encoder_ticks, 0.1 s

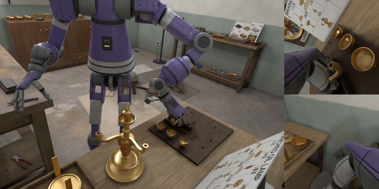R joints -10 27 0 134 7 -70 66, 358 -242 926, 26 33 -91, 79 -62 0, 96, tips 15 -12 123, 21 106 124, 4 106 125, -13 107 122. L joints 39 65 -85 113 11 -91 108, 241 384 796, -29 29 -91, -71 -70 0, 21, tips 15 -29 124, 24 -65 125, 6 -65 125, -10 -40 66. Torso joints 524. Base. Camera 1003 184 1365, -87 1 -49, -2 100 7
1938,2350,2052,3571,2122,1251,2795,96,15,-12,123,21,106,124,4,106,125,-13,107,122,2486,2782,1080,3338,2175,1014,3278,21,15,-29,124,24,-65,125,6,-65,125,-10,-40,66,524,0,0,2048

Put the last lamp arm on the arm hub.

1939,2350,2052,3571,2122,1251,2795,96,15,-12,123,21,106,124,4,106,125,-13,107,122,2486,2782,1080,3337,2176,1015,3277,13,15,-32,124,24,-62,125,6,-60,125,-10,-40,65,524,0,0,2048
